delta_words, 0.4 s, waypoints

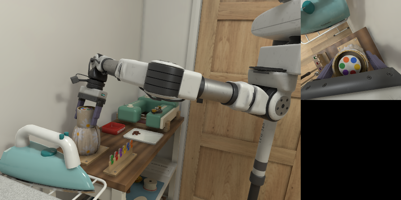R -231 254 745, -19 95 -26, -80 0 59, 90. Camera 401, 2 21 98, 100 -7 0

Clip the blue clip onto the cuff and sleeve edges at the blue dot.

R right 51 up 10 away 54 tipnear 1 ccw 1 tipleft 1
